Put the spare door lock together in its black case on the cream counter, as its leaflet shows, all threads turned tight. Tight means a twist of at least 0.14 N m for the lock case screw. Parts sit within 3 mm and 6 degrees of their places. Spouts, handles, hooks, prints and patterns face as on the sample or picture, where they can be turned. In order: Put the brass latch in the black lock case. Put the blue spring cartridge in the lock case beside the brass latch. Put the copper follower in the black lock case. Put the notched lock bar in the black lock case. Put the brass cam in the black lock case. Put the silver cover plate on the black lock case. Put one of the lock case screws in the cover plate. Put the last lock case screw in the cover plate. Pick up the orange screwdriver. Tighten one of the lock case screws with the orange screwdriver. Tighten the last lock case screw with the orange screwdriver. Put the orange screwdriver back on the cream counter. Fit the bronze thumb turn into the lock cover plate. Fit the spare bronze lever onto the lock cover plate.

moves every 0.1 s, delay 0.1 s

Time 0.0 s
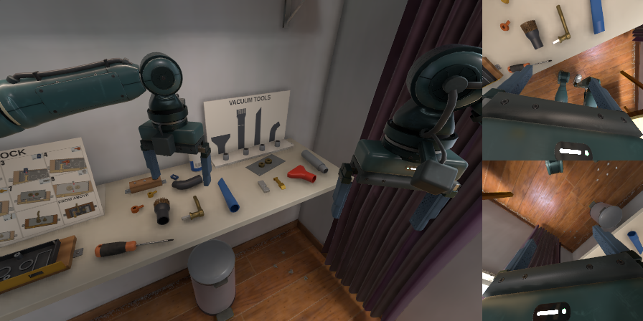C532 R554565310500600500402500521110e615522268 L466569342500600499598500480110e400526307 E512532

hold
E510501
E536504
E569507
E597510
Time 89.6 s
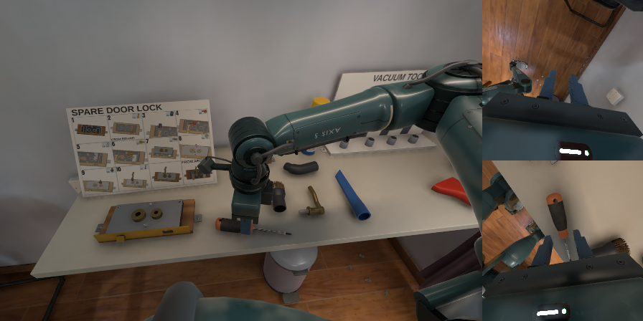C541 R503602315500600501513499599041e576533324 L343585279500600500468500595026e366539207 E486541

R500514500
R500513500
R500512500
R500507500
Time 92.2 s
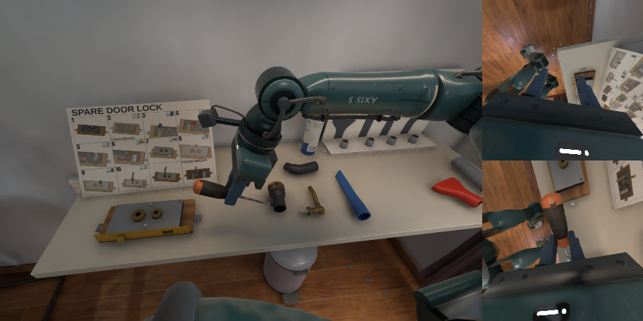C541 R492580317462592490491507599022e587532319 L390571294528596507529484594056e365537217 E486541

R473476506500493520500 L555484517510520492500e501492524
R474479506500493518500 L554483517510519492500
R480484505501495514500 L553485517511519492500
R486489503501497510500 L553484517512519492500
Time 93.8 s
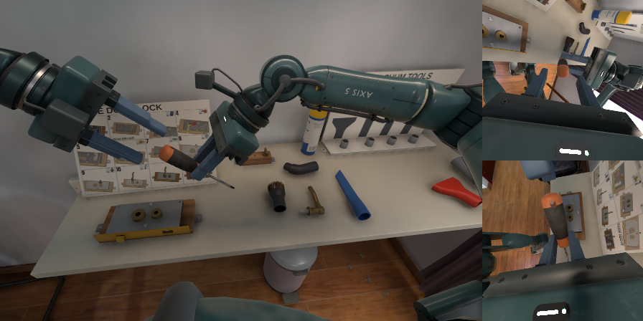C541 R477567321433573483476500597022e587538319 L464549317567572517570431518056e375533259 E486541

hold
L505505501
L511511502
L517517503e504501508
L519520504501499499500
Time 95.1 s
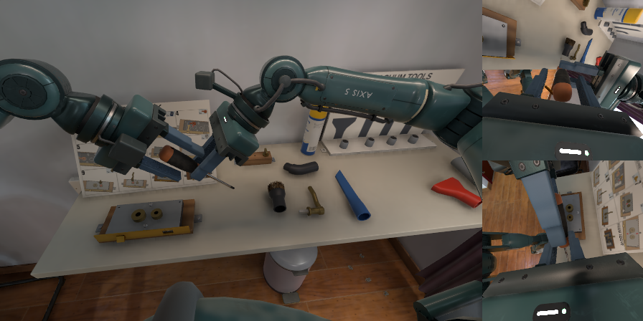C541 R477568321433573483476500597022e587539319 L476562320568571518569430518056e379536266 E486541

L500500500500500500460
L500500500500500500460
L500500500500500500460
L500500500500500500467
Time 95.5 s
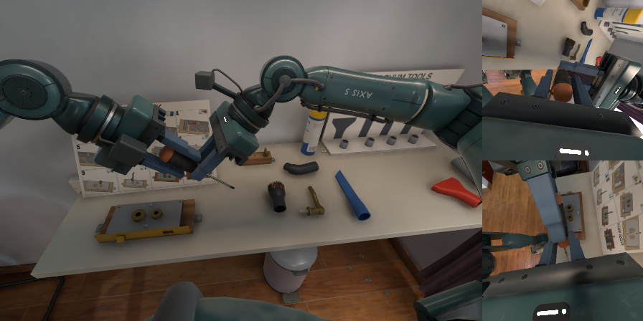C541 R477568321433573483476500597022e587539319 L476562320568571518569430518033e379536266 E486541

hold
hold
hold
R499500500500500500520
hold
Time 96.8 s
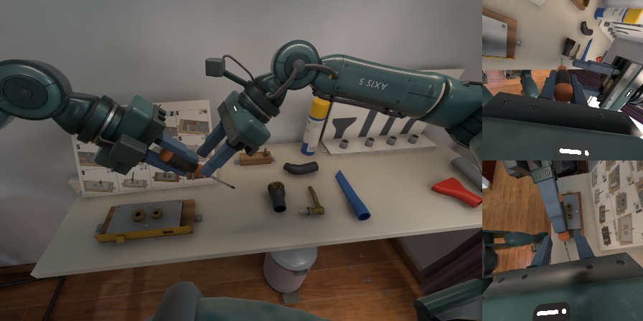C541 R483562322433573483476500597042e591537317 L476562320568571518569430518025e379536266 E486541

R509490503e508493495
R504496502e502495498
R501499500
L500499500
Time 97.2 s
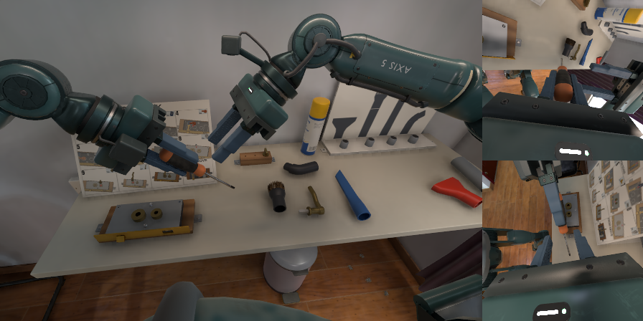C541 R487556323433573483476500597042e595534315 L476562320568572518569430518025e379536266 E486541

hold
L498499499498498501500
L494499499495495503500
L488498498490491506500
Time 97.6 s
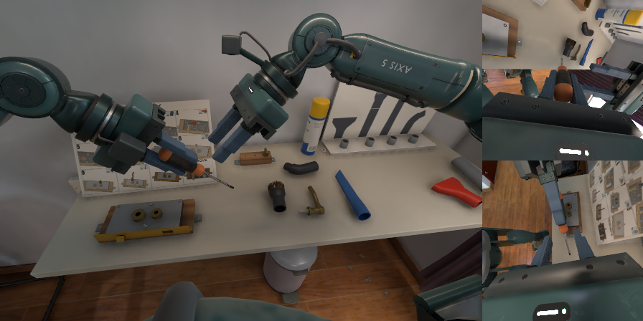C541 R487556323433573483476500597042e595534315 L476562319566573518570431521025e379536266 E486541

L482497496486486509500
L479496495484483511500
L478496495484481512500
L477497495484481512500e504477499
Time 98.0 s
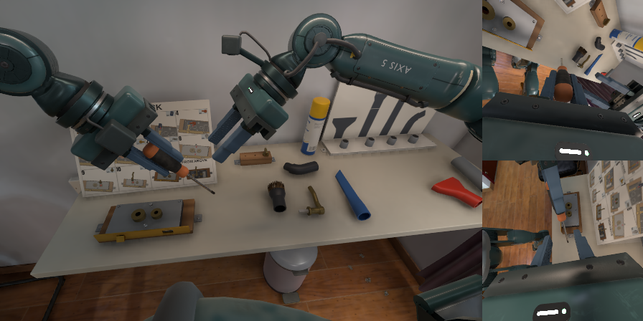C541 R487556323433573483476500597042e595534315 L468561318553584514571448548025e380530266 E486541

L477498495486480513500
L476498494487479513500
L476499494488478514500
L476500495489478514500
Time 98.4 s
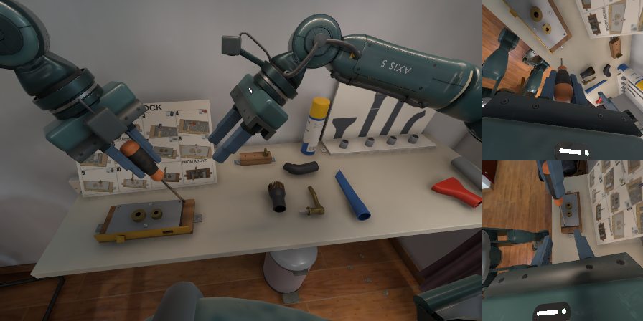C541 R487557323433573483476500597042e595534315 L459560315533594509560472575025e381521266 E486541

L477503495491478514500
L479507495492478514500
L482511495493478514500
L488513497495483512500
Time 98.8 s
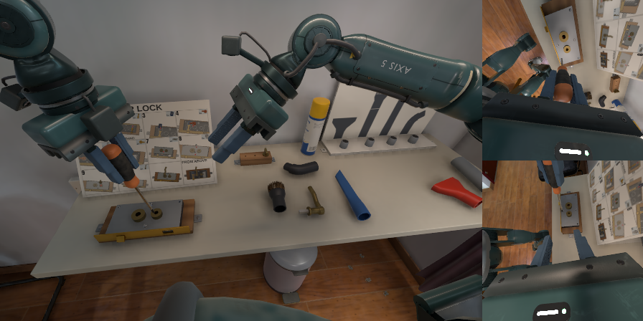C541 R487557323433573483476500597042e595534315 L449562313510599502535494593025e384515266 E486541

L494515499498490507500e505496504
L498512499499495503500
hold
L500501500
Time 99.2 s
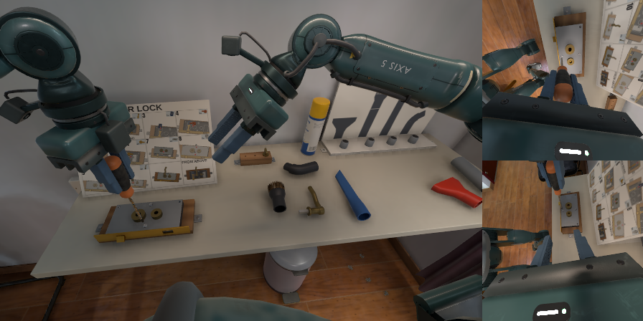C541 R487557323433573483476500597042e595534315 L447568313501600500522500598025e386514268 E486541

hold
hold
L500505501
L500510501500500501500
L500512501
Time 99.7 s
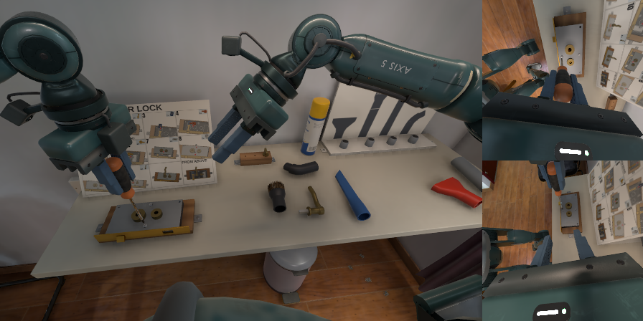C541 R487557323433573483476500597042e595534315 L447569313501600500522500597025e386514268 E486541

L500509501
L500505500
hold
hold
L500504500500522500500
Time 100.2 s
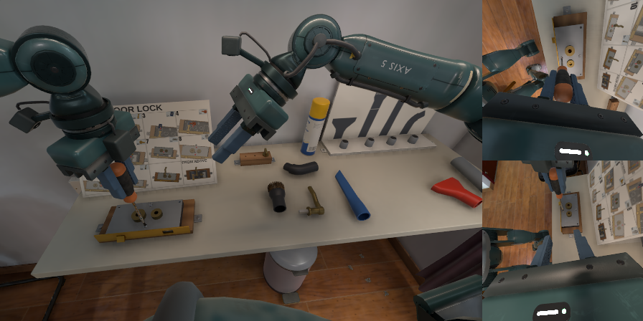C541 R487557323433573483476500597042e595534315 L447571313500600500522500597025e386515269 E486541

L501504500500544500500
L501504500500555500500e499507502
L501504499500556500500
L501504499500555500500
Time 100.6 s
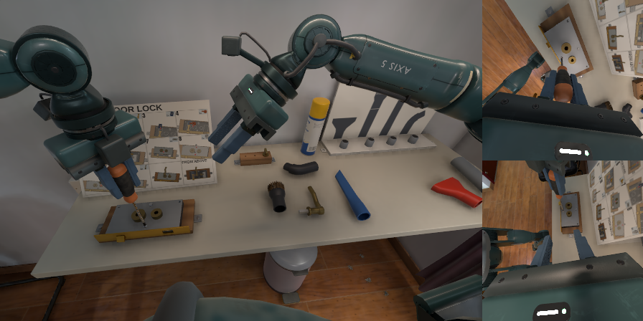C541 R487557323433573483476500597042e595534315 L447571313500600500566500575025e386517270 E486541

L500504499499555499500
L500504499499555499500
L500504499500555500500e499506501
L500504499500556500500
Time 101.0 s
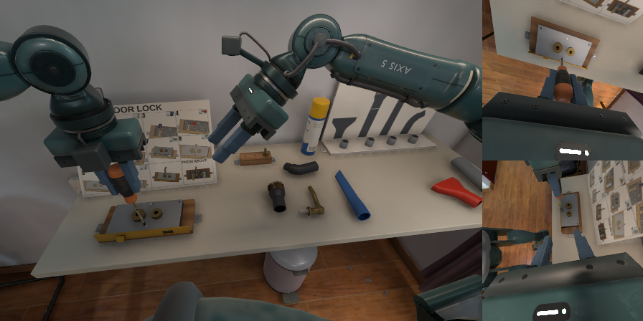C541 R487557323433573483476500597042e595534315 L447571313500600499600500508025e385521271 E486541

L499504499500555500500
L499504499499556499500
L499504499500555500500
L499504499500555500500e498507500
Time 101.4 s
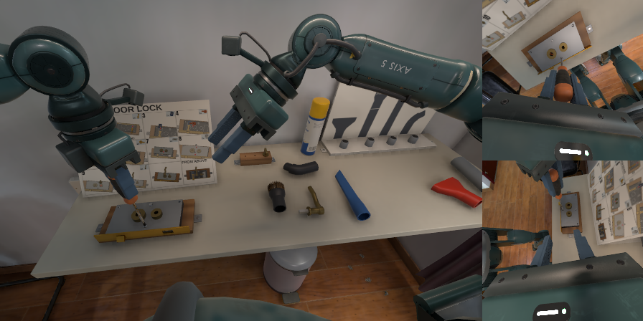C541 R487557323433573483476500597042e595534315 L447571312500600499576500435025e385523271 E486541

L498504500500556500500e499505500
L498504500499556500500e498507500
L498504500499556500500e499508501
L498504500500556500500e500507501
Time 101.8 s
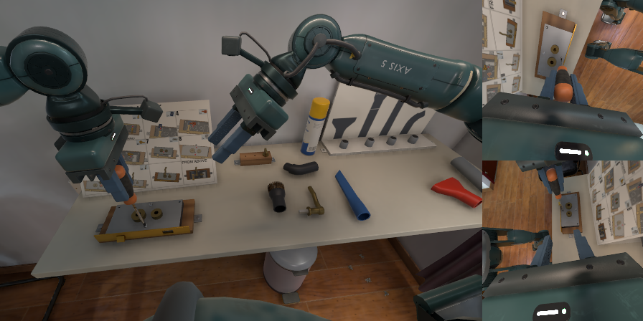C541 R487557323433573483476500597042e595534315 L447571312500600499508499400025e384526271 E486541

L498504501500556500500
L498504501500555500500
L499504501500556500500
L499504502500555500500e500505501
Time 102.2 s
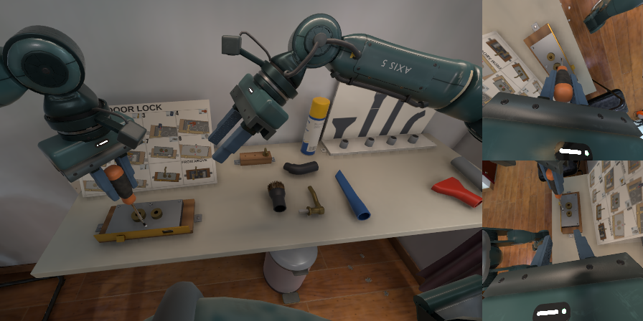C541 R487556323433573483476500597042e595534315 L446571312500600499435500424025e384528271 E486541

L499504502500555500500
L499504502500556500500
L500504502500553500500
L500504501500534500500
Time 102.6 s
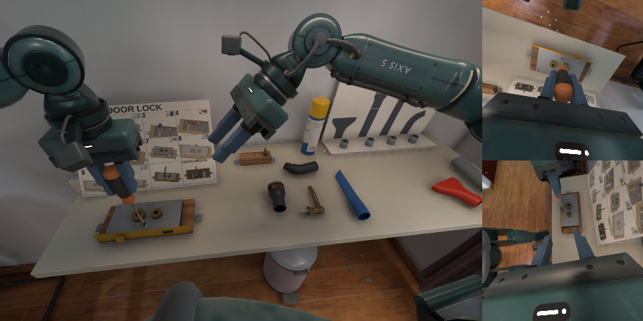C541 R487556323433573483476500597042e595534315 L446571312500600499400500493025e384530272 E486541

hold
hold
hold
L500499501
L500495501500497500500
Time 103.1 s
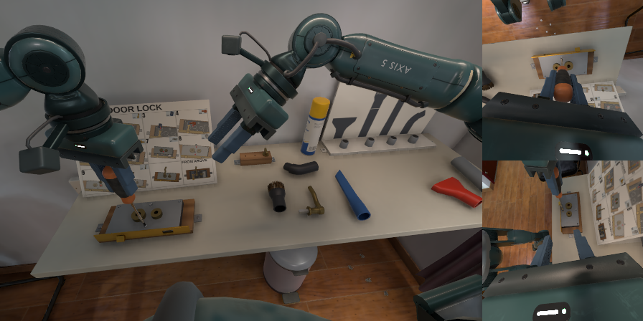C541 R487556323433573483476500597042e595534315 L446571313500600499402500522025e384532272 E486541

L500494500500477500500e500493499
L500496498500455500500e500490498
L500499498500443500500e499491497
L500500499500440500500
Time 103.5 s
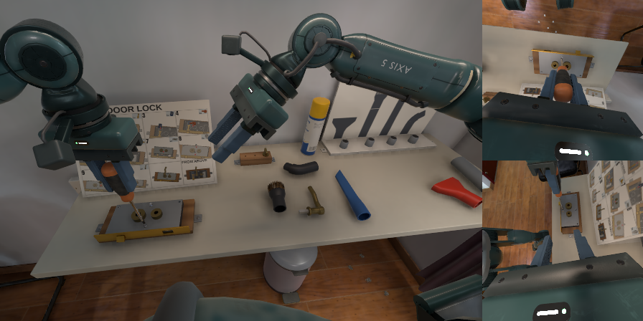C541 R487556323433573483476500597042e595534315 L446570312500600499400500491025e384530272 E486541

L501500499500441500500
L501500499500440500500
L501500499500440500500e500492498
L502500499500441500500
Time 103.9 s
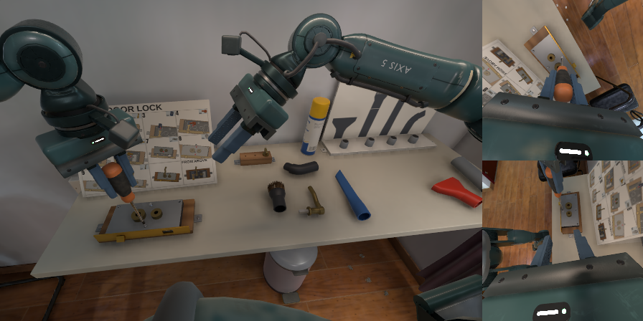C541 R487556323433573483476500597042e595534315 L446570312500600499450499413025e384527271 E486541

L502500499500440501500
L502500500500441500500e502491499
L501499501500441500500
L501499501500440500500
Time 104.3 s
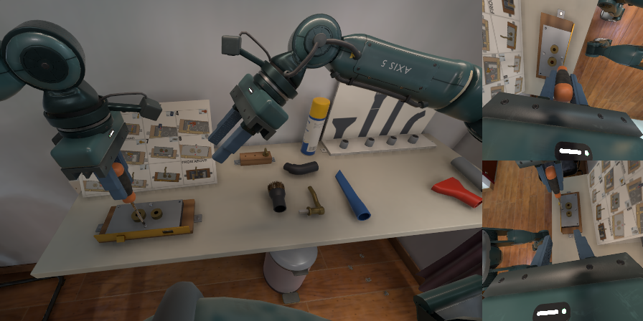C541 R487557323433573483476500597042e595534315 L447570312500600499523499403025e385524271 E486541

L501500501500439500500
L501500501500440500500e501491498
L500500501500440500500
L501499502501441500500
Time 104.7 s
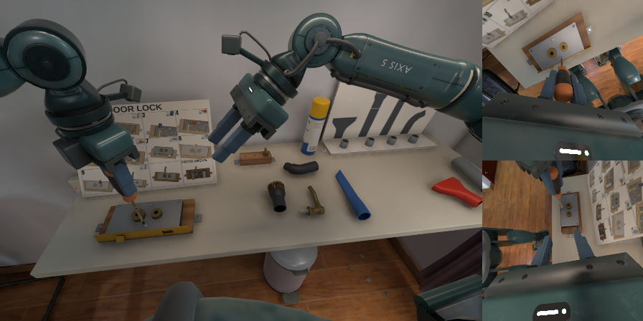C541 R487556323433573483476500597042e595534315 L447570312500600499589499455025e385521270 E486541

L500500502500441500500e502492499
L500500501500441500500
L499500501500440500500e502489497
L499500501500441500500
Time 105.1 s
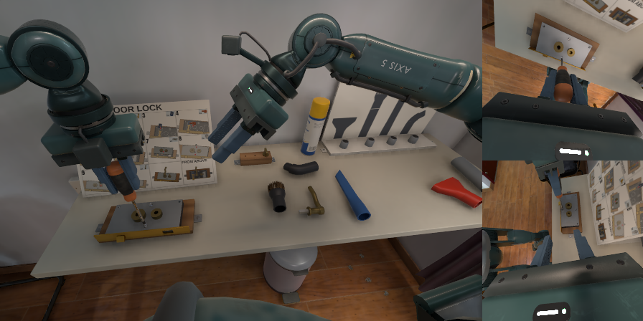C541 R487557323433573483476500597042e595534315 L447570313500600499589500546025e386517269 E486541

L499499501501440500500
L499500501501445500500e502490497
L499504500500464500500
L500508500500486500500
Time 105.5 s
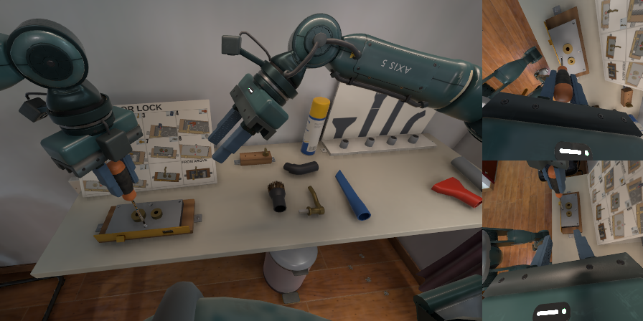C541 R487556323433573483476500597042e595534315 L447570313500600500535500594025e386514268 E486541

L500507500
hold
hold
L500504500500522500500
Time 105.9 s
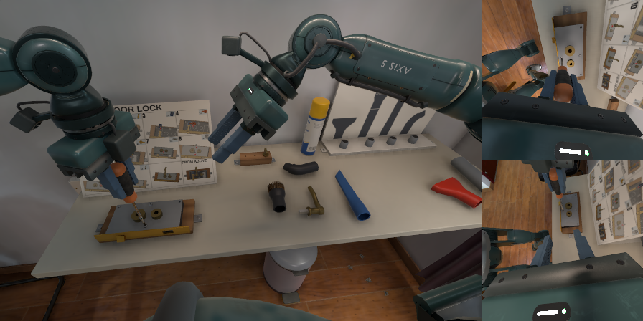C541 R487557323433573483476500597042e595534315 L447571313500600499522501597025e387513269 E486541

L501504500500544500500
L501504500500555500500
L501504499500556499500e498509502
L500504499500556499500e498508501
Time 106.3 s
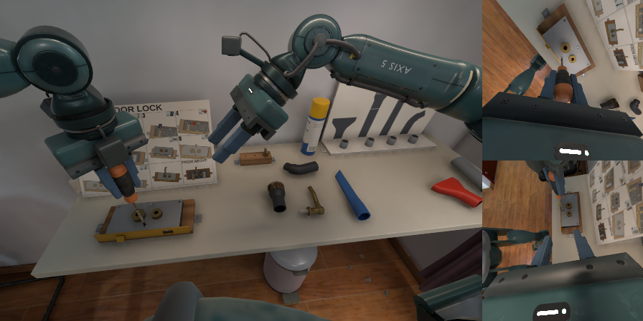C541 R487557323433573483476500597042e595534315 L447571313500600499572501569025e386516270 E486541

L500504499500556499500e498509501
L500504499500556500500e498510502
L500503499500556500500e498510502
L500503499500556500500
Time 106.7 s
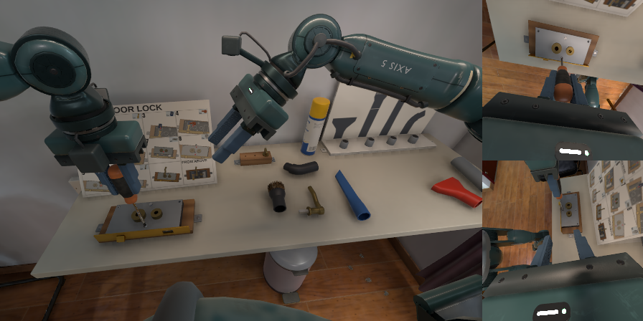C541 R487557323433573483476500597042e595535315 L447572312500600500600500498025e385519270 E486541

L499503499500556500500
L499503499500556500500e499507501
L499503499499555500500
L499503500499557500500
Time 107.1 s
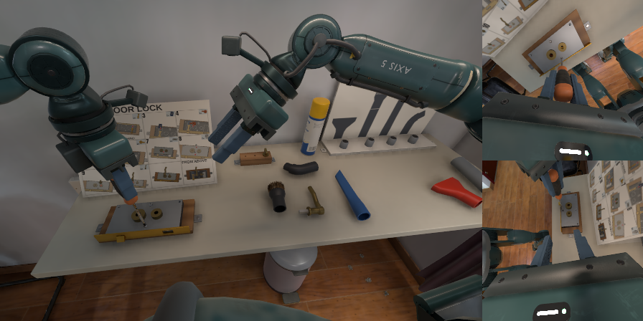C541 R487557323433573483476500597042e595534315 L447572312500600500570500428025e385522271 E486541

L498503500500557500500
L498503500500556500500e498507500
L498503500500556500500
L498503500500555500500
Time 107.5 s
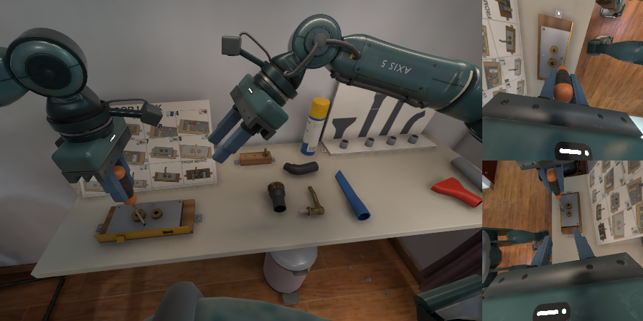C541 R487557323433573483476500597042e595534315 L447572312500600499487499401025e384526271 E486541

L498503501500555500500
L499503501500556500500e500506501
L499503501500557500500
L499503501500556500500
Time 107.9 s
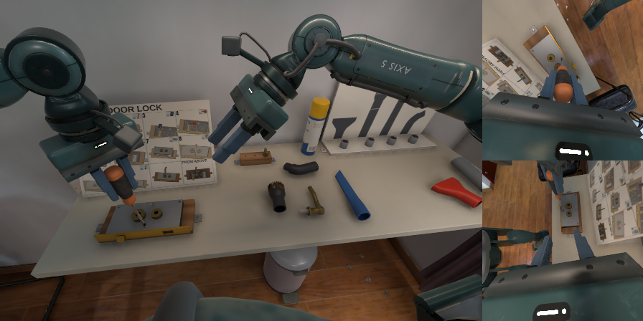C541 R487557323433573483476500597042e595534315 L446572312500600499428499431025e384528271 E486541

L499503502500556500500e499507501
L499503502500556500500
L500503502500553500500
L500503501500534500500
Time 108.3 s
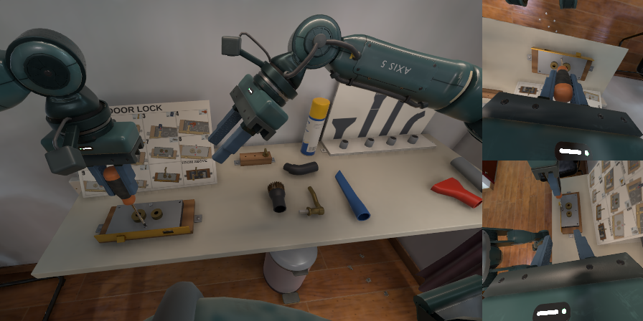C541 R487557323433573483476500597042e595534315 L446572313500600499400500502025e384530272 E486541

L500503501500514500500
hold
hold
L500499500
L500495500500497500500
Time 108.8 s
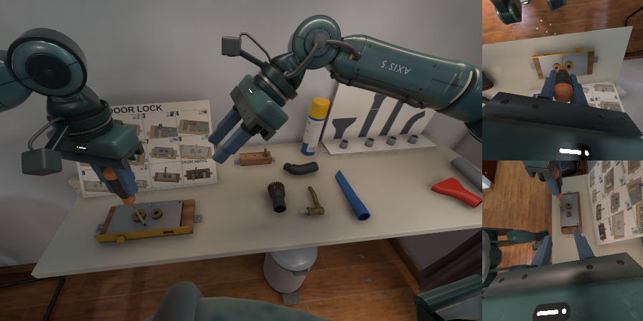C541 R487557323433573483476500597042e595534315 L446572313500600499402500522025e384531272 E486541

L500494500500477500500e499493498
L500497499500455500500e499490497
L500500499500443500500
L500500499500441500500
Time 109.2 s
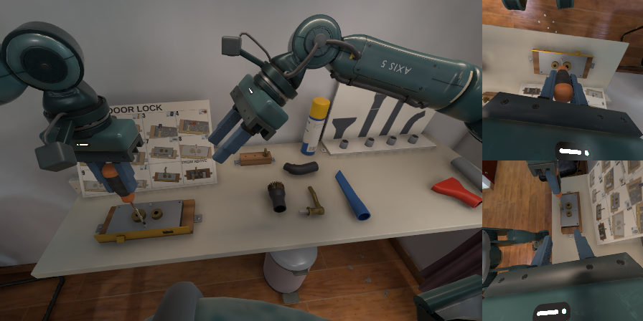C541 R487557323433573483476500597042e595534315 L446571312500600499400500490025e384529272 E486541

L501499499500440500500
L501499499500441501500e500491498
L501500499500440501500
L502500499500440500500
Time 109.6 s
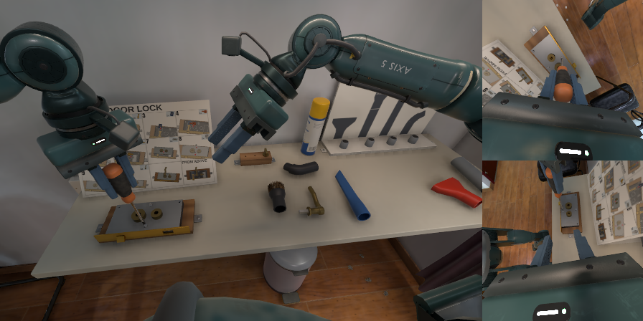C541 R487557323433573483476500597042e595534315 L446570312500600499442499419025e384526271 E486541

L502500499500440500500e501493499
L501500500500441500500
L501499501500440500500e501490498
L502500501500440500500
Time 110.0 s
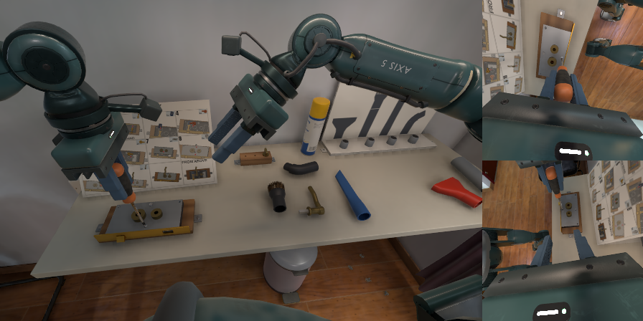C541 R487557323433573483476500597042e595534315 L447570312500600499523499403025e385523271 E486541

L502500501500440500500
L501500501501440500500e501492498
L500499501501441500500
L500499501500440500500
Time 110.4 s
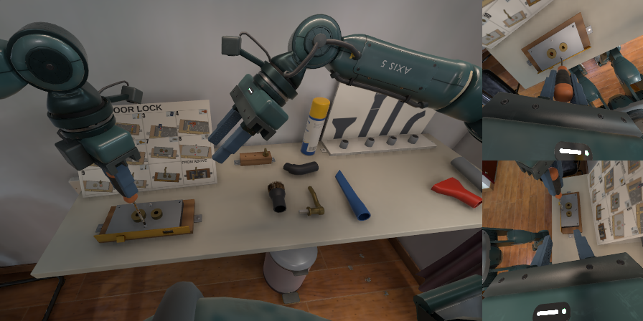C541 R487557323433573483476500597042e595534315 L447571312500600499589499454025e385520270 E486541

L500500501500441500500e502490498
L500500502500440500500
R500500500 L499500501500441500500
L499500501500441500500e502490497
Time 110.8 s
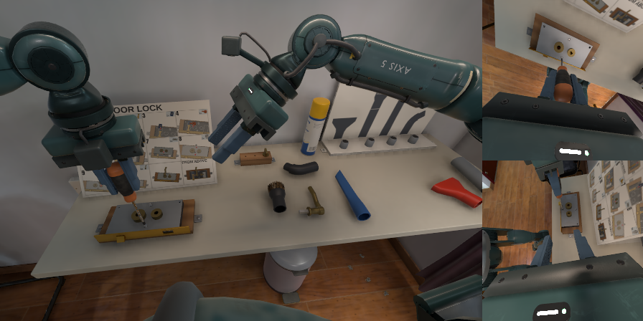C541 R487557323433573483476500597042e595534315 L447571313500600499588500547025e386516269 E486541

L499500501500441500500
L499500501501444500500
L499504500500464500500
L500508500500485500500
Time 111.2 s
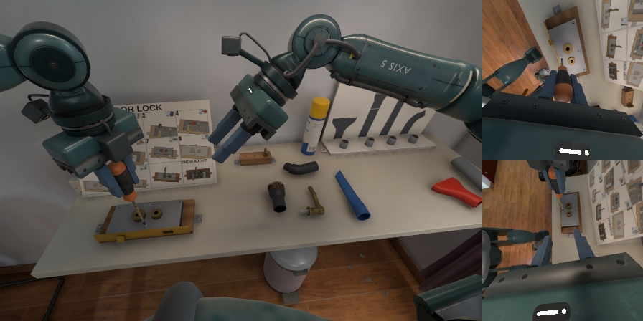C541 R487557323433573483476500597042e595534315 L447571313500600500528500596025e387513268 E486541

L500507500
hold
hold
L500504500500522500500e499502500
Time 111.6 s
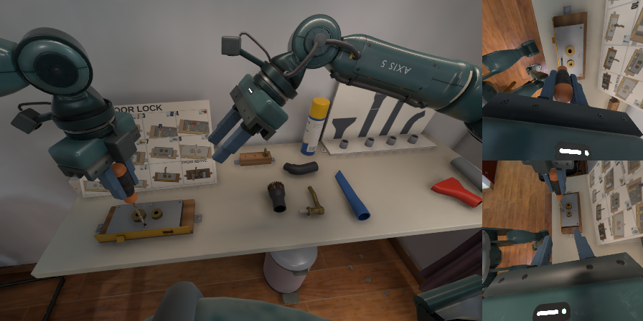C541 R487557323433573483476500597042e594534315 L447572313500600499522501597025e387513269 E486541

L501504500500544500500e498506501
L501504499500555500500e498509502
L501504499500556499500e497510502
L500504499500556499500e497509501
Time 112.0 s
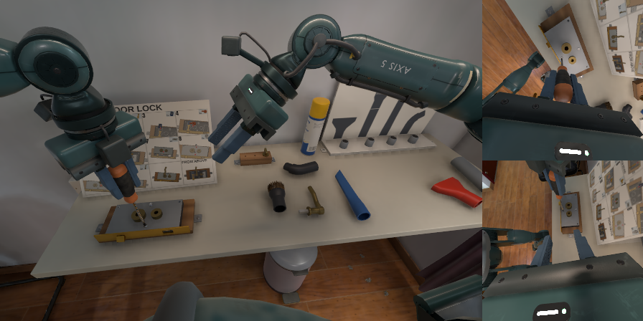C541 R487557323433573483476500597042e594534315 L447572313500600499565501576025e386514269 E486541

L500504499500556500500
L500504499500556500500
L500504499500556500500
L500504499500556499500
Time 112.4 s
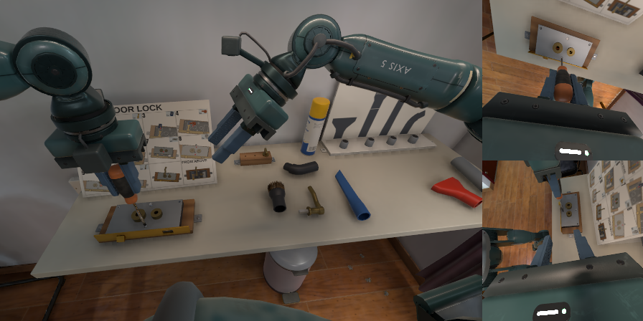C541 R487557323433573483476500597042e594534315 L447572313500600500600500508025e386518270 E486541

L499504499500556500500e498508501
L499504499500556500500e498507500
L499504499500556500500e498507500
L499504500499556500500e498509501
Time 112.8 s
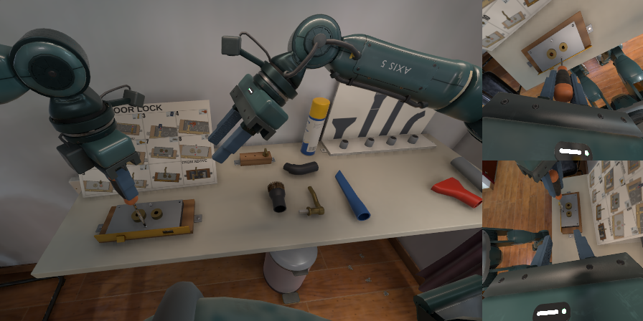C541 R487557323433573483476500597042e594534315 L447572312500600500576500435025e385521270 E486541

L499504500499556500500e497510501
L498504500500556500500e498510501
L498504500500556500500e498507500
L498504500500557500500
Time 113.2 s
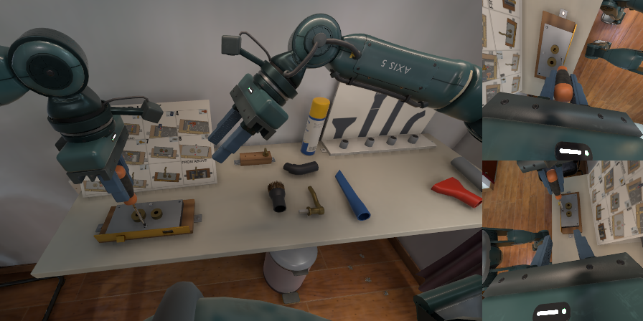C541 R487557323433573483476500597042e595534315 L447572312500600499508499400025e384524271 E486541

L498504501500556500500
L498504501500556500500
L499504501500556500500e499508501
L499504501500555500500e500505501
